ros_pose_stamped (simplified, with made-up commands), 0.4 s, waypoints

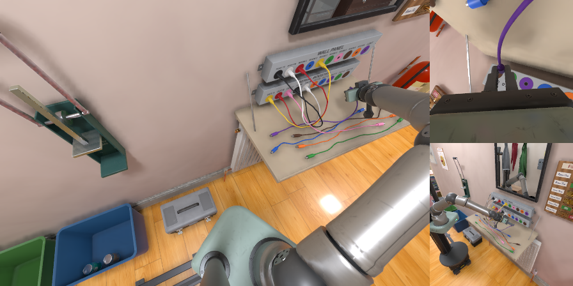R 861 24 958, 81 19 -55, -50 72 -48, 12. Camera -12 190 1476, 42 31 -85, 59 -81 0
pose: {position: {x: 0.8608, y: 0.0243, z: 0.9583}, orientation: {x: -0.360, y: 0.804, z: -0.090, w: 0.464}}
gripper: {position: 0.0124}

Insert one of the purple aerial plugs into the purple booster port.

pose: {position: {x: 0.8518, y: 0.0598, z: 0.9570}, orientation: {x: -0.500, y: 0.713, z: -0.089, w: 0.483}}
gripper: {position: 0.0004}
